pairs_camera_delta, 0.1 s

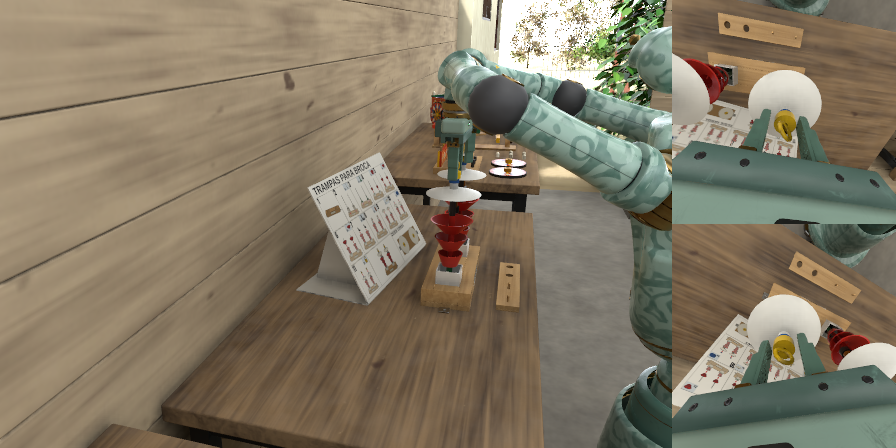R 314 -168 1368, 2 95 32, 36 30 -89, 37. L 259 -113 1207, 1 95 33, -38 31 -87, 37. Base. Camera 1344, -2 -94 -33

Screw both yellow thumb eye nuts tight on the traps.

R: position x=+0 y=+0 z=+0 rotation rx=-0.5 ry=-25.5 rz=-8.8 | L: position x=+1 y=+1 z=+0 rotation rx=-0.4 ry=-25.7 rz=-9.1
